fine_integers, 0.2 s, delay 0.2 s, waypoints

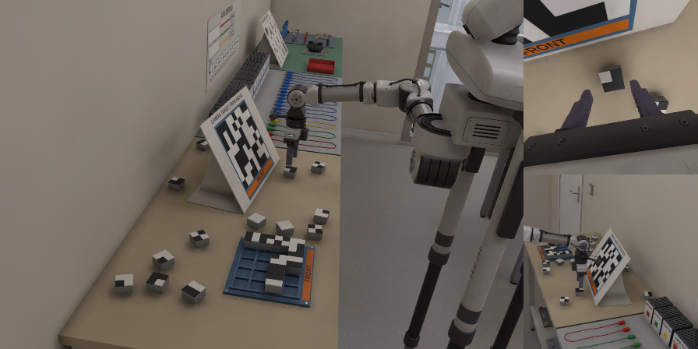R 600 -430 76, 0 0 -100, -16 -99 0, 60. Base. Camera 546 1118 818, 9 -88 -47, -99 -14 7
60046,-43005,7558,-31274,2540,67,5958,0,0,0

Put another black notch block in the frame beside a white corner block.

60046,-43005,6558,-31318,2556,58,5958,22,-11,-2
